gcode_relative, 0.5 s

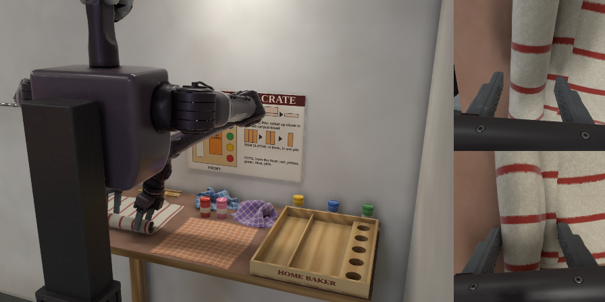R 317 95 31, -1 34 -94, 100 0 -1, 63. L 317 221 48, -21 0 -98, 98 -1 -21, 58. Base. Camera -828 -661 672, 89 35 -28, 37 -93 0

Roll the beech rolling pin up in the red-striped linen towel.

T2 G91 G1 X-8.6 Y-0.3 Z1.1 A0.0 B-18.0 C0.0 S57.8
